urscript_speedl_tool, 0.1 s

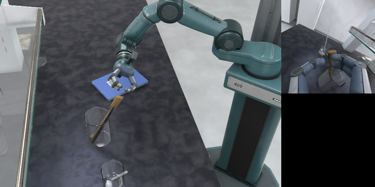R -63 759 878, -2 21 -98, -85 -52 -10, 12, tips 0 -14 109, 10 13 109, -10 13 109. Camera 1818, 0 66 75, 100 0 0

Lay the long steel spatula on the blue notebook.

speedl(in_tool([-0.050, -0.007, 0.013, -0.01, 0.05, -0.10]), a=5)
rq_move(225)
set_thumb([0.000, 0.000, 0.000])
set_index([0.000, 0.000, 0.000])
set_middle([0.000, 0.000, 0.000])
